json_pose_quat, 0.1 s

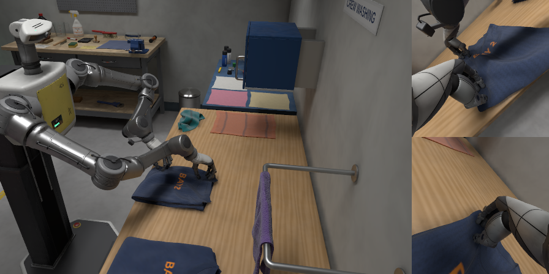R 727 72 824, 1 0 -100, 89 45 1, 25, tips 15 30 134, 25 71 135, 7 71 135, -11 72 131. L 511 107 824, 0 0 -100, -97 23 0, 16, tips 16 -35 134, 25 -67 135, 6 -67 135, -11 -67 131. Base. Camera 885 -1125 1749, -11 85 -51, 99 13 1
{"right": {"position": [0.727, 0.072, 0.824], "rotation": [0.005, 0.525, 0.851, 0.000], "gripper": 0.025, "thumb": [0.015, 0.030, 0.134], "index": [0.025, 0.071, 0.135], "middle": [0.007, 0.071, 0.135], "ring": [-0.011, 0.072, 0.131]}, "left": {"position": [0.511, 0.107, 0.824], "rotation": [0.001, -0.620, 0.785, 0.001], "gripper": 0.016, "thumb": [0.016, -0.035, 0.134], "index": [0.025, -0.067, 0.135], "middle": [0.006, -0.067, 0.135], "ring": [-0.011, -0.067, 0.131]}, "base": [0.000, 0.000, 0.000]}

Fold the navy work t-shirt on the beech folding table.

{"right": {"position": [0.727, 0.072, 0.820], "rotation": [0.004, 0.526, 0.850, 0.000], "thumb": [0.015, 0.031, 0.135], "index": [0.025, 0.072, 0.136]}, "left": {"position": [0.511, 0.107, 0.823], "rotation": [0.001, -0.620, 0.785, 0.002], "gripper": 0.017, "thumb": [0.016, -0.033, 0.134], "middle": [0.006, -0.067, 0.136], "ring": [-0.011, -0.068, 0.131]}}
